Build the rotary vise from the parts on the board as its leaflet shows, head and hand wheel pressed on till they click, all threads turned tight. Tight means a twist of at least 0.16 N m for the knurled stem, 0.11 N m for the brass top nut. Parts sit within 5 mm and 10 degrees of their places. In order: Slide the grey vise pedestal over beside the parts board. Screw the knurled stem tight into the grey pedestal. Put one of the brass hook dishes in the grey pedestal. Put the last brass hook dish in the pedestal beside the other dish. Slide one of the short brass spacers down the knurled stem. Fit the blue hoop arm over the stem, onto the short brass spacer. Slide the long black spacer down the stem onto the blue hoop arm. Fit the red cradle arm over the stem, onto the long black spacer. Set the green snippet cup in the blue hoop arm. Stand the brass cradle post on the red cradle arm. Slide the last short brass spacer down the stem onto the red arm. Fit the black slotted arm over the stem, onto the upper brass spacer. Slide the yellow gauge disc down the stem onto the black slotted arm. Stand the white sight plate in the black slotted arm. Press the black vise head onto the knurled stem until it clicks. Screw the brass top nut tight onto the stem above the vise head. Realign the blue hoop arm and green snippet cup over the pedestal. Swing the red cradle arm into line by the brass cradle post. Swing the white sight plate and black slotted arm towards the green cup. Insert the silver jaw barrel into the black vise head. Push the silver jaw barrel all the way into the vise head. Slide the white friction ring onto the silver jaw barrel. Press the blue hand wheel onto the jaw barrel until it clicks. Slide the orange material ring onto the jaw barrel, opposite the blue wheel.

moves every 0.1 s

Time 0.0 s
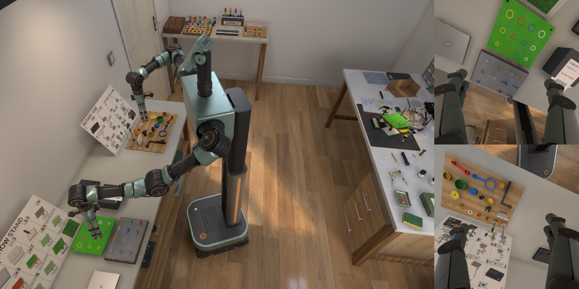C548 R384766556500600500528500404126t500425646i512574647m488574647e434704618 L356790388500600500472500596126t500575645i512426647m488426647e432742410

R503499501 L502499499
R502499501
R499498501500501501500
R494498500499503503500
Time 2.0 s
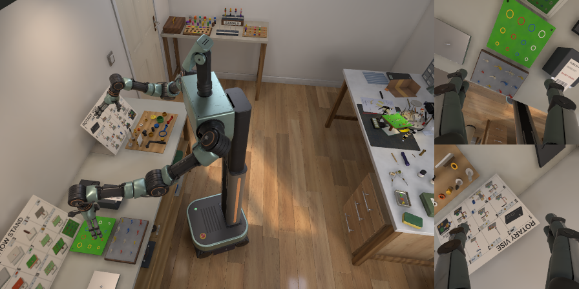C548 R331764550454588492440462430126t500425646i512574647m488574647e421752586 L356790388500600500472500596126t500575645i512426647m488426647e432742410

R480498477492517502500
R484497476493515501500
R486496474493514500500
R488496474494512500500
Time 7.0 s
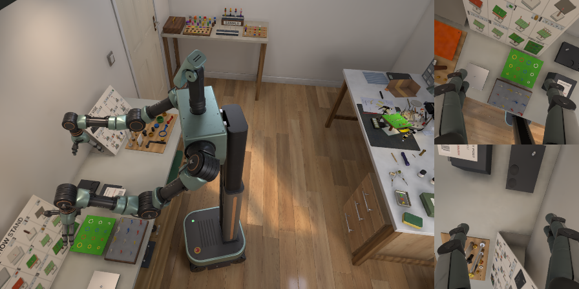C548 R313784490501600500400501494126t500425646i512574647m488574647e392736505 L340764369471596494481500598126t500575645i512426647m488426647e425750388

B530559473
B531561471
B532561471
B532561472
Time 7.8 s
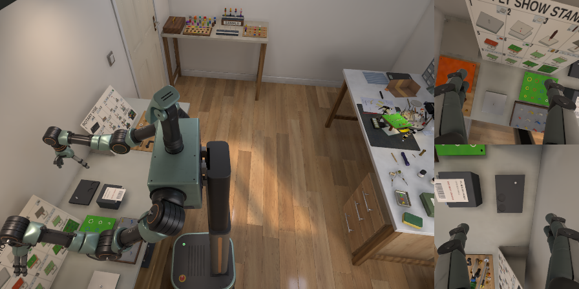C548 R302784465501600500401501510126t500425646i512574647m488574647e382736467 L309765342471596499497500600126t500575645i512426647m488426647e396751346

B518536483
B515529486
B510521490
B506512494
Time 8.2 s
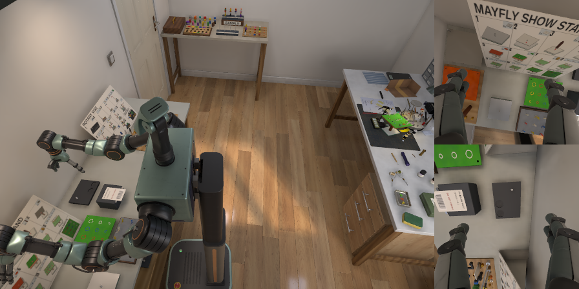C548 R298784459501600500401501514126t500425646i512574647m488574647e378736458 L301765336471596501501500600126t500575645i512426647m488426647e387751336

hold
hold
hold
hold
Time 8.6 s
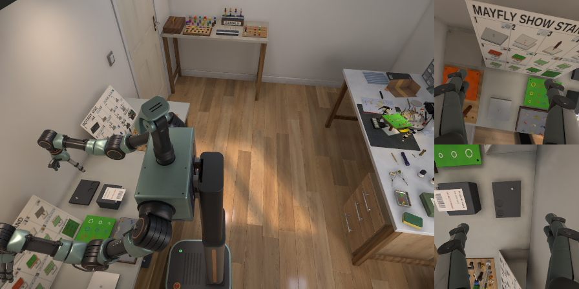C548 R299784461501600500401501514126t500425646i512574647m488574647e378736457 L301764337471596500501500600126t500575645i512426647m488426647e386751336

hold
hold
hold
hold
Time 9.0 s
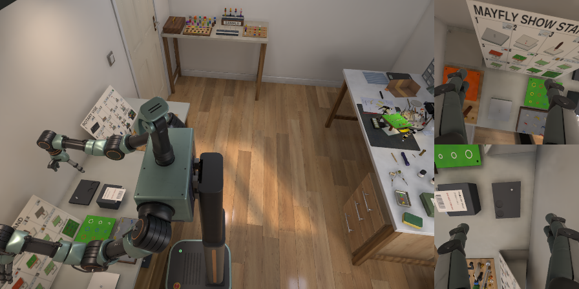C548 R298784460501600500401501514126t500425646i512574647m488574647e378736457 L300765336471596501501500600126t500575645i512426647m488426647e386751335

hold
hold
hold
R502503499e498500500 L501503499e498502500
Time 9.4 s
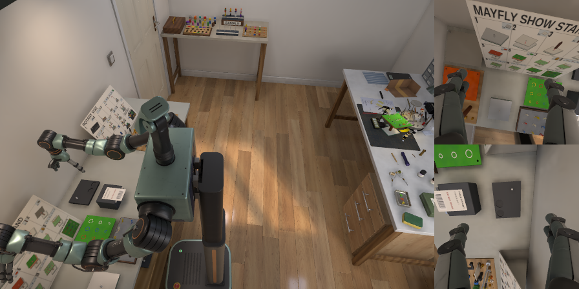C548 R299784460501600500401501514126t500425646i512574647m488574647e378736457 L301765337471596500501500600126t500575645i512426647m488426647e386751335

R501509499e498506500 L501509499e498508500
R502515500e498513500 L501515500e498515500
R502519500e498517500 L501520501e499519500
R502524501e499518500 L501524501e500521500
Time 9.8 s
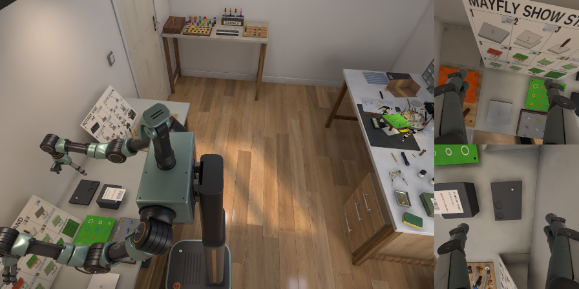C548 R299792460501600500401501514126t500425646i512574647m488574647e378742457 L301773337471596500501500600126t500575645i512426647m488426647e386757336

R502524500e498518500 L502524500e501521500
R502520500e498516500 L502520500e499519500
R502519499e498516500 L501519499e499518500
R502517500e498516500 L501517500e498517500
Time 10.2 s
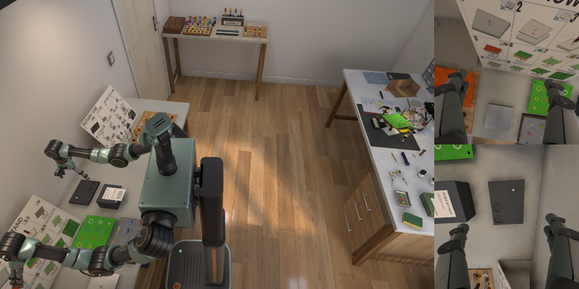C548 R299802460501600500401501514126t500425646i512574647m488574647e378751457 L301782337471596500501500600126t500575645i512426647m488426647e387766336

R502518500e498516500 L501518500e498518500
R501520500e498517500 L501519500e499519500
R501520500e498517500 L501520500e499520500
R502519500e498517500 L501519500e499520500
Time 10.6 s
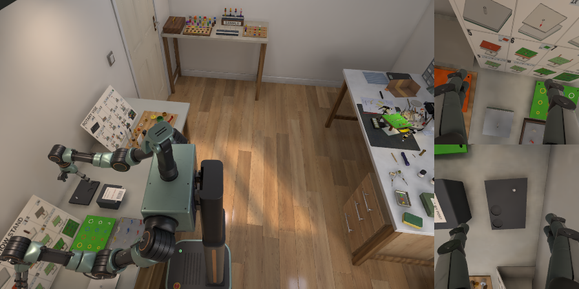C548 R299811460501600500401501514126t500425646i512574647m488574647e378760457 L301791337471596500501500600126t500575645i512426647m488426647e386775335

R502517500e498517500 L502518500e499518500
R502519500e498517500 L502519500e499519500
R502519500e498517500 L501519500e499519500
R502519500e498517500 L501520500e498519500
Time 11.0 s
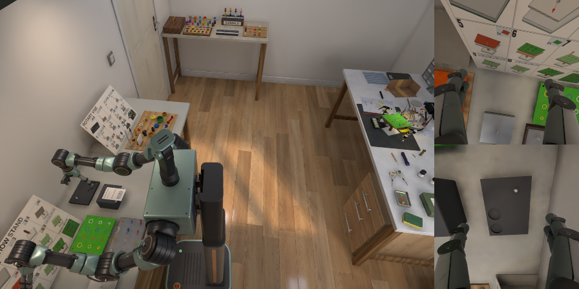C548 R299819460501600500401501514126t500425646i512574647m488574647e378769457 L301800337471596500501500600126t500575645i512426647m488426647e386784335

R501518500e498517500 L501518500e498518500
R501516500e498517500 L501516500e498518500
R502512500e498515500 L501512500e497515500
R502506500e498508500 L502506500e497509500
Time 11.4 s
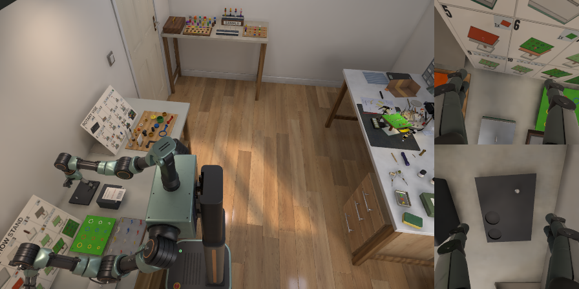C548 R299826460501600500401501514126t500425646i512574647m488574647e378777457 L301807337471596500501500600126t500575645i512426647m488426647e386792336

L502501500
hold
hold
hold
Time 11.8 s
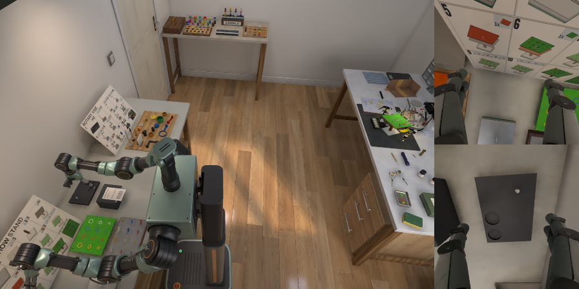C548 R299826460501600500401501514126t500425646i512574647m488574647e378778457 L301807337471596500501500600126t500575645i512426647m488426647e386793336

hold
R500506498
R499513497
R499515496500499501500
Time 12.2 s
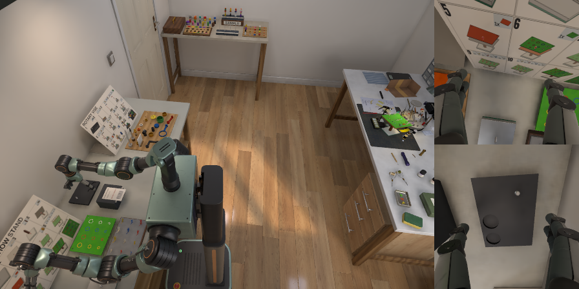C548 R298830459501600500401501514126t500425646i512574647m488574647e377778457 L301807337471596500501500600126t500575645i512426647m488426647e386793336

R499513497
R500508498
hold
hold
hold
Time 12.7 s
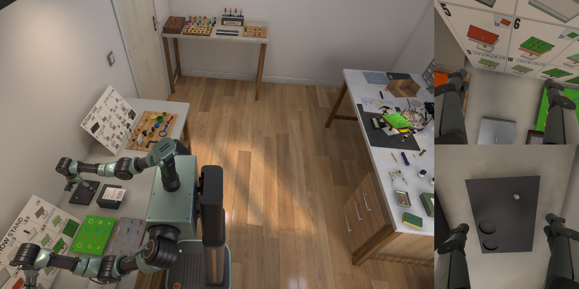C548 R297833458500600500401500513126t500425646i512574647m488574647e377778456 L301807337471596500501500600126t500575645i512426647m488426647e386793336

R503506501
R505513502
R504516501
R502514500
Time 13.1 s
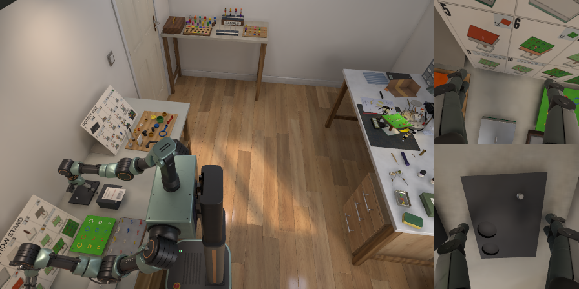C548 R298838459500600500401500513126t500425646i512574647m488574647e378779456 L301807337471596500501500600126t500575645i512426647m488426647e386793336

R502507500
hold
R502499500
hold
Rt500504500i500496500m500496500
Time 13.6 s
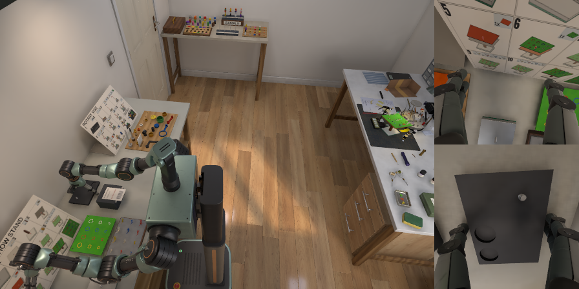C548 R298840459500600500401500513126t500427646i512571647m488571647e378779456 L301807337471596500501500600126t500575645i512426647m488426647e386793336

Rt500505500i500495500m500495500
hold
Rt500504500i500496500m500496500
Rt500504500i500496500m500496500
Ri500496500m500496500
Rt500504502i500497501m500497501
Rt500518504i500486503m500486503
Rt500532504i500476504m500476504
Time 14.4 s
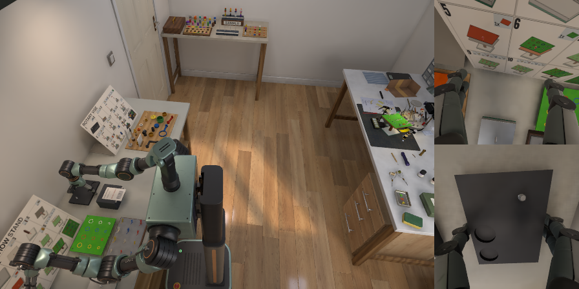C548 R298840459500600500401500513114t500434647i512565647m488565647e378779456 L301807337471596500501500600126t500575645i512426647m488426647e386793336

Rt500537502i500472503m500472503
Rt500537501i500471502m500471502
hold
Ri500470502m500470502
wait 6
R503497502
R504495506
R506495514
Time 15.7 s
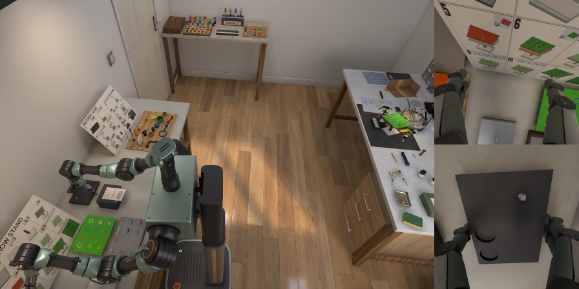C548 R298840459500600500401500513113t500435646i512565647m488565647e378780456 L300807337471596500501500600126t500575645i512426647m488426647e386793335

R508495523
R510495530
R511495533
R512495533
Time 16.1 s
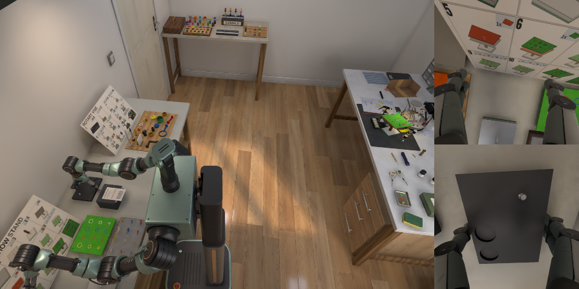C548 R301840467500600499401500513113t500435646i512565647m488565647e381784461 L301807336471596501501500600126t500575645i512426647m488426647e386793335

R512496531
R513495531
R514495531
R515496530
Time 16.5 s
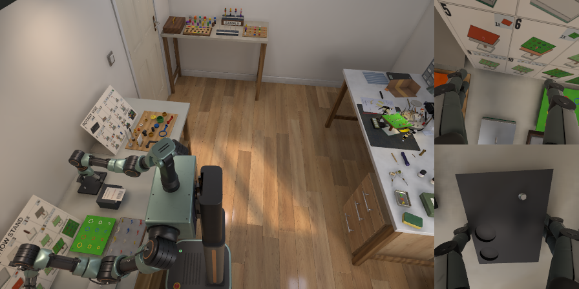C548 R305840477500600499401500513113t500435646i512565647m488565647e385788468 L300807336471596501501500600126t500575645i512426647m488426647e386793335

R516496529
R517496528
R518496528
R519496528
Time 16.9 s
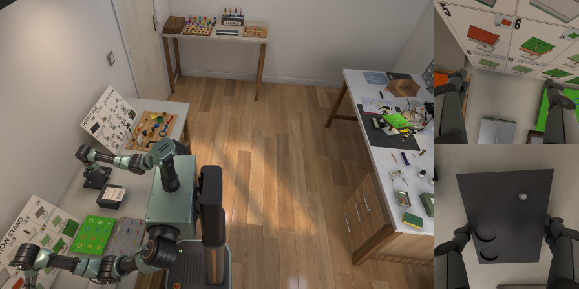C548 R311840487500600499401500513113t500435646i512566647m488566647e390791474 L300807337471596501501500600126t500575645i512426647m488426647e386793335

R520496528
R522496524
R525496521
R527496518
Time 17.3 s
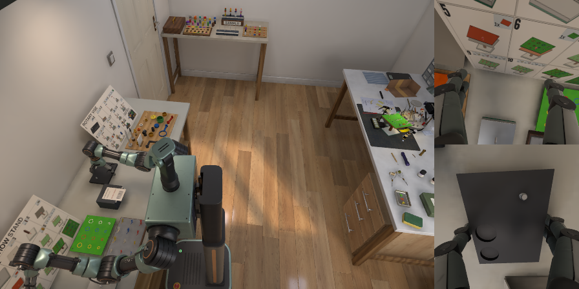C548 R318840495500600499401500513113t500436647i512566647m488566647e396795481 L300807337471596501501500600126t500575645i512426647m488426647e386793335

R528496516
R528496516t500533501i500467503m500468503
R529496515
R528496515
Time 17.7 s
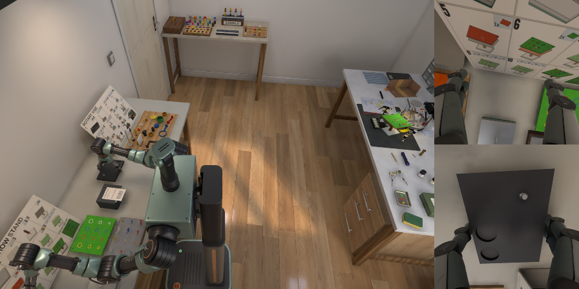C548 R328840500500600500401500513113t500436647i512567647m488566647e406799489 L300807337471596500501500600126t500575645i512426647m488426647e386793335

R528496515
R528496515
R529496515
R528496515
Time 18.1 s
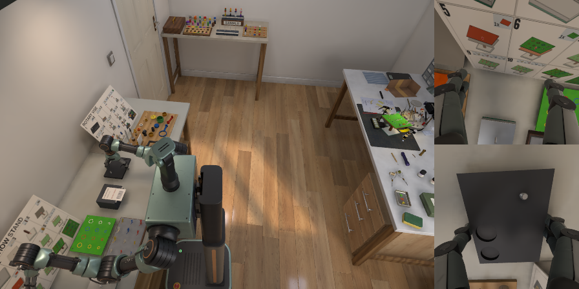C548 R338840505500600499401500514113t500436647i512567647m488567647e416800497 L300807337471596500501500600126t500575645i512426647m488426647e386793335

R528496516
R528496516
R528496516
R527496517
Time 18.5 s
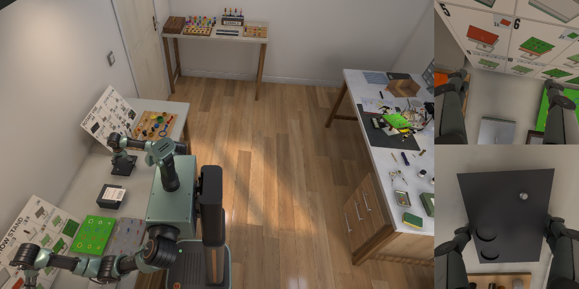C548 R348840511500600500401500513113t500436647i512567647m488567647e427797506 L300807337471596500501500600126t500575645i512426647m488426647e386793335

R526496517
R525497517
R524497516
R521496514
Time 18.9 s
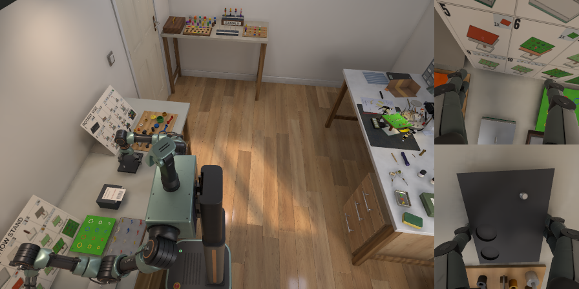C548 R356840516500600499401500514113t500436647i512567646m488567647e437790516 L300807337471596500501500600126t500575645i512426647m488426647e386793335

R517496512
R511496508
hold
hold
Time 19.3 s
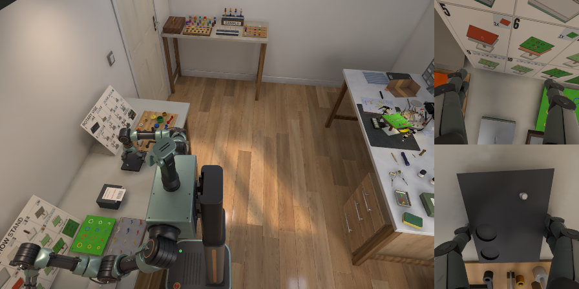C548 R360840519500600499401500514113t500436647i512567647m488566647e440785520 L301807337471596500501500600126t500575645i512426647m488426647e386793336

hold
R503498501t500525502i500475503m500475503
R503499500t500508502i500492502m500492502
Rt500499500i500501500m500501500
Rt500498500i500502500m500502500
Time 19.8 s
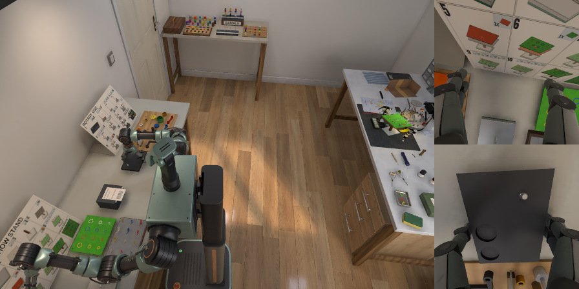C548 R360840519500600500401500514116t500435646i512568646m488568646e440785520 L301807337471596500501500600126t500575645i512426647m488426647e386793336

R502499500t500497500i500503500m500503500
Rt500496500i500503500m500503500
Rt500492500i500504501m500504501
R501497499
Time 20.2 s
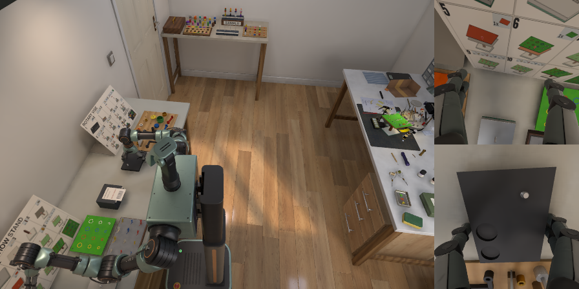C548 R361840519500600500401500514126t500429646i512573646m488573646e440785520 L301807337471596500501500600126t500575645i512426647m488426647e386793336

R501491499t500496499
R501484500501500500500
R501476504505500500500i500499500
R501471508509500500500
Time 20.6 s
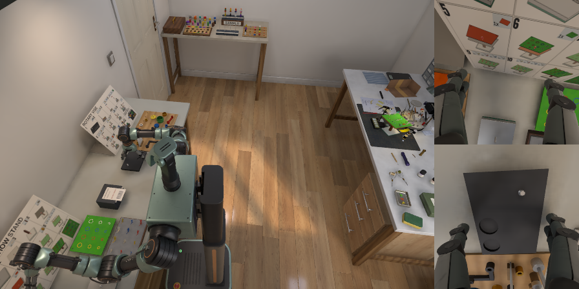C548 R360834520500600503401500514126t500425646i512574647m488574647e440782522 L301807337471596500501500600126t500575645i512426647m488426647e386793336

R501471513514500500500
R500474516518500499500
R500480515515500499500
R501486510510500500500
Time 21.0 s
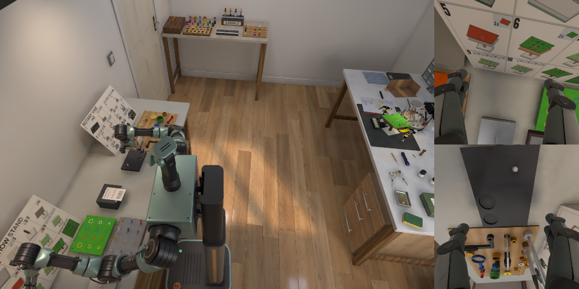C548 R360824527501597524401498513126t500425645i512574647m488574647e437782522 L301807337471596500501500600126t500575645i512426647m488426647e386793335

R501492506506500500500
hold
hold
hold
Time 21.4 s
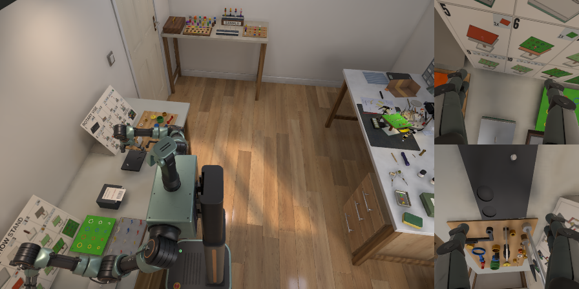C548 R360822529501596529401497513126t500425645i512574647m488574647e437782521 L301807337471596500501500600126t500575645i512426647m488426647e386793336

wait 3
R501499498
hold
hold
R502498499
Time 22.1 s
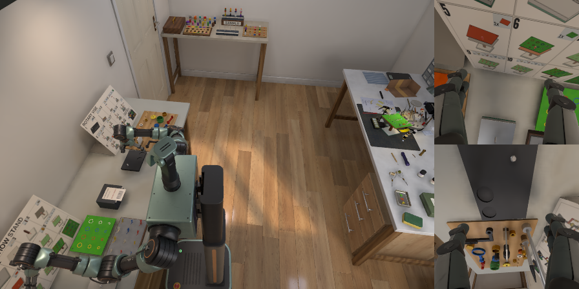C548 R360822529501596529401497513126t500425645i512574647m488574647e436783521 L301807337471596500501500600126t500575645i512426647m488426647e386793336

hold
R500499500t500509500i500492500m500491500
R495500500t500512500i500488500m500488500
R492500500t500511500i500489500m500490499
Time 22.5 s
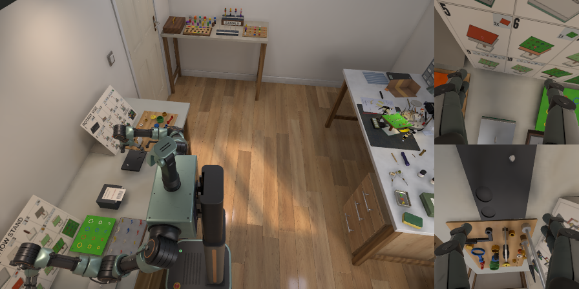C548 R359822529501596529401497513116t500433646i512566647m488566648e435784520 L301807337471596500501500600126t500575645i512426647m488426647e386793336

R492499499t500508499i500490499m500491499
R491500500t500507500i500490500m500490500
R491501502t500506500i500489500m500489500
R490502504t500506500i500488500m500489500
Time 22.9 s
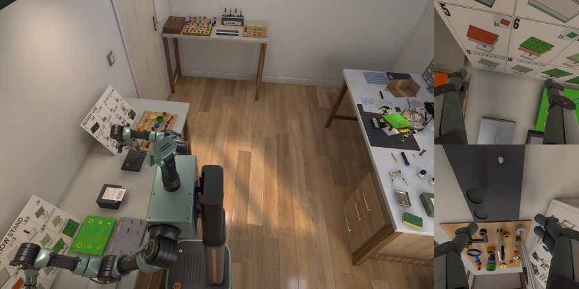C548 R354823529501596529401497513094t500442646i512554647m488554647e430788516 L301807337471596500501500600126t500575645i512426647m488426647e386793336

R487503507t500507500i500489500m500489500
R485503509t500507500i500489500m500489500
R485503509t500508500i500488500m500489500
R487503511t500508500i500488500m500488500
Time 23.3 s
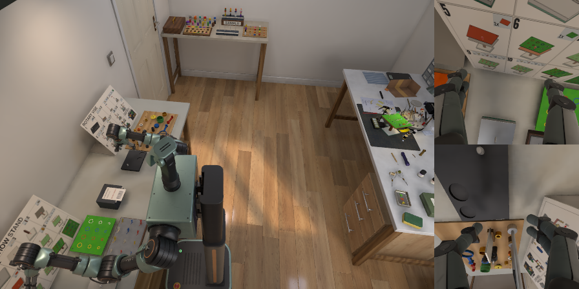C548 R348825533502596529401498513073t500450646i512540647m488541647e423791511 L301807337471596500501500600126t500575645i512426647m488426647e386793336

R490503513t500509500i500488500m500488500
R495503514t500509500i500494500m500488500
R500503517t500509500i500494500m500494500
R502503518t500512500i500496500m500495500
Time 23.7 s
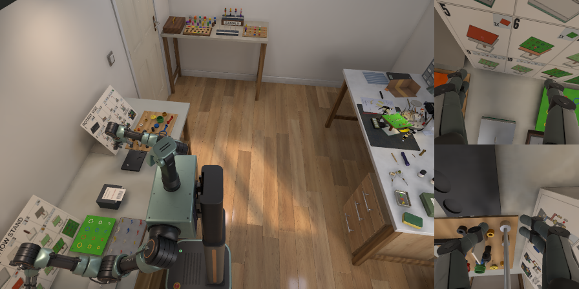C548 R345827540502596529401498513051t500461646i512530647m488528647e420790510 L301807337471596500501500600126t500575645i512426647m488426647e386793336

R503503518t500512500
R503502516t500507498i500493498m500492498
R504501512t500503500i500499500m500499500
R504501509t500502500m500501500
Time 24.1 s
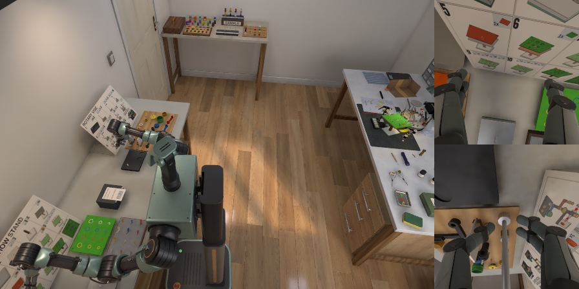C548 R346829547501596529401498513035t500471645i512524646m488523646e421788513 L301807337471596500501500600126t500575645i512426647m488426647e386793336

R505500507
R506499506i500501500
R506500506
R504500505
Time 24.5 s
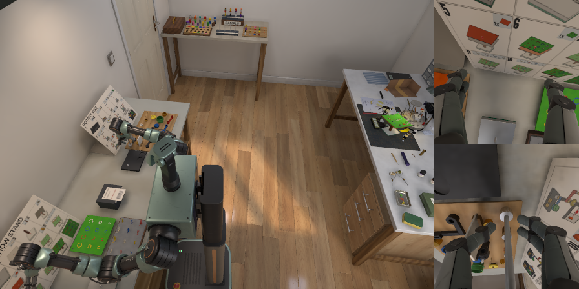C548 R348829551501596529401497513036t500473645i512526647m488526647e423787515 L301807337471596500501500600126t500575645i512426647m488426647e386793335

hold
hold
hold
R502508498
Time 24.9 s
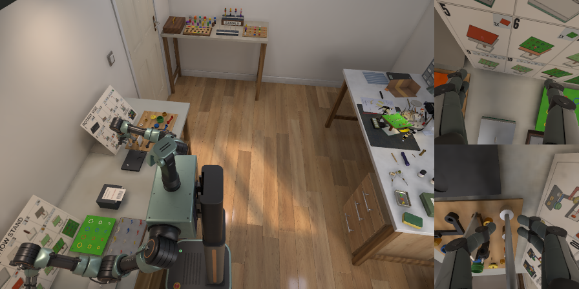C548 R348829551501596529401497513036t500473645i512526647m488526647e424786515 L301807337471596500501500600126t500575645i512426647m488426647e386793335

R502517497
R501520497
R500516498
R501510499
